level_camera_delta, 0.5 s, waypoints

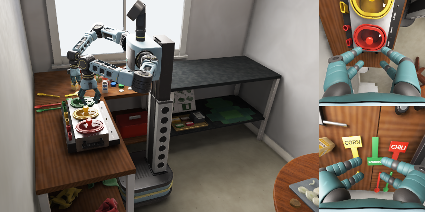R -551 894 1825, 1 100 0, 46 -1 -89, 34, tips 19 -25 109, 19 25 110, -19 25 109, -19 -25 109. L -330 734 1310, 0 100 0, 91 0 41, 40, tips 19 28 131, 19 -28 131, -19 -28 131, -19 28 131. Base. Camera 1013, 3 49 87, 100 -6 0

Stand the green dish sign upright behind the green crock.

R498546488500499501501t500500500i500501500m500500500r500500500 L500500500500500500480t500491500i500510500m500509500r500491500
